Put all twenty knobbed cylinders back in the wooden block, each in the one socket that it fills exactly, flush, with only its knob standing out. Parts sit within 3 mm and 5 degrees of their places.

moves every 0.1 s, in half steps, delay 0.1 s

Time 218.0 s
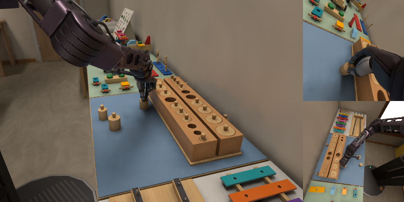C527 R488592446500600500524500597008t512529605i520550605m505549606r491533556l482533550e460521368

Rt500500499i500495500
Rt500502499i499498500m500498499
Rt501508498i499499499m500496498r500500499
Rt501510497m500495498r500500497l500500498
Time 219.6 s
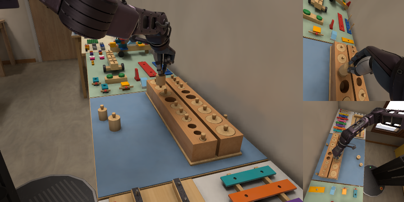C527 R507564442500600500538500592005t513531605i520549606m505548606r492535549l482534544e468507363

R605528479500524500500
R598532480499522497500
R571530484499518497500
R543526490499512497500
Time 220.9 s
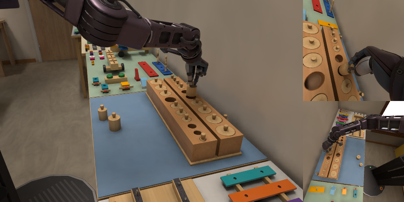C527 R532573437501600500556500583005t512530605i520547605m505548606r492535548l482535543e471513376

R497510501
R497510501
R497510501
R498510499
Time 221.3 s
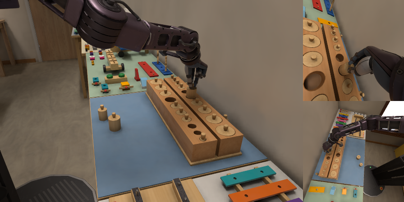C527 R532575437503600499555499583005t512530605i520547605m505548606r492535548l482535543e470514376

R497510501
R497510501
R497510501
R497510501t501510497i499497499m499494497r500501499
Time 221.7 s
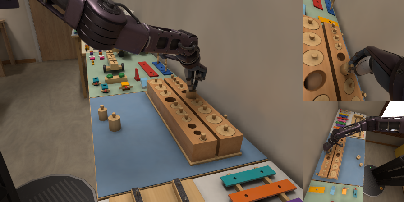C527 R532578437503600499556499583005t512530605i520547605m505548606r492535548l482535543e470515377

R499510502
R499508502
R497508501
R497510501
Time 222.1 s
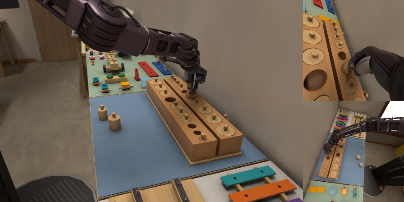C527 R532580437503600499556499583004t513531605i520548605m505548606r492536547l482535543e469516378

R497510501
R497510501
R498510499
R498510499
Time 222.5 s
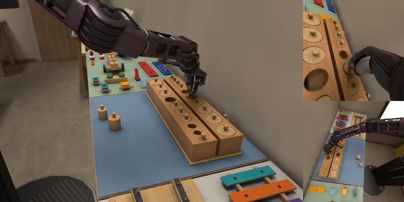C527 R532582437503600499556499583004t513531605i520548605m504547605r492536547l482535543e469517379

R499506502
hold
R497500501
hold
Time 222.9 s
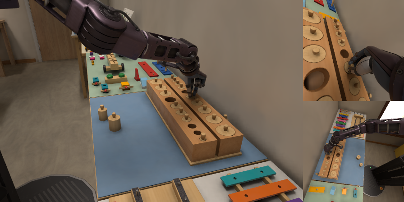C527 R532584437503600499556499583004t513531605i520548605m504547605r492536547l482535543e469518380

hold
Rt500504498i499498499m500498499
R499498502500498500500t499500500i500499500m500499500
R499496502t500498500i500502500m500502500
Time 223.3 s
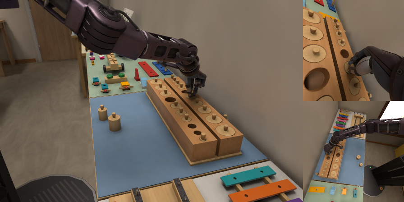C527 R532584437503600499555499583005t513530605i520548605m504547605r492536547l482535543e469518380

R497492501t500496500i500505500m500504500
R496476500t500490500i501511500m500511500r500500501l500500501
R490462497t500490500i500511500m500511500r500500503l500498502
R463464485500498500500t500493500i500506500m501508500r500499503l501497503
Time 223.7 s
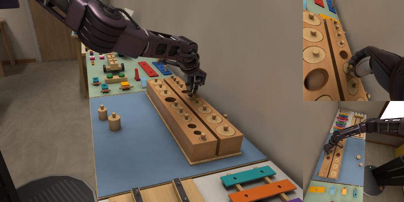C527 R532581437503600500555499584018t512524605i521555605m504554605r492536548l481535544e469517379

R431478472m501503500r500498505l501499504
R407490462499496502500r500499503
R393496459r500500503l500500502
R387502458501496503500i499500500r500500502
